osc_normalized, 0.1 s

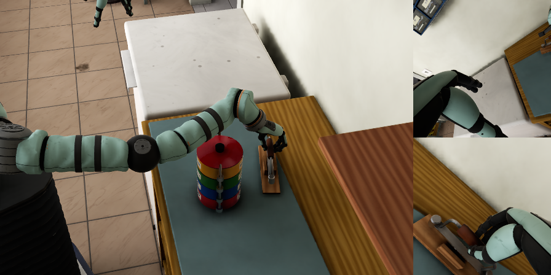R 708 -452 106, 0 0 -100, 82 -57 0, 12, tips 15 27 105, 19 53 103, 3 52 103. L 459 -67 426, 0 0 -100, -100 0 0, 81, tips 13 10 103, 18 -89 104, 3 -90 105. Base. Camera -45 -1180 1141, 42 58 -69, 81 -59 0

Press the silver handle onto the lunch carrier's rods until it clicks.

[-0.001, 0.004, 0.045, 0.000, 0.000, 0.000, 1.00, 0.000, 0.000, 0.000, 0.000, 0.000, 0.000, 0.000, 0.000, 0.000, 0.000, 0.000, 0.000, 0.000, 0.000, 0.000, -1.00, 0.000, 0.000, 0.000, 0.000, 0.000, 0.000, 0.000, 0.000, 0.000, 0.000, 0.000, 0.000]
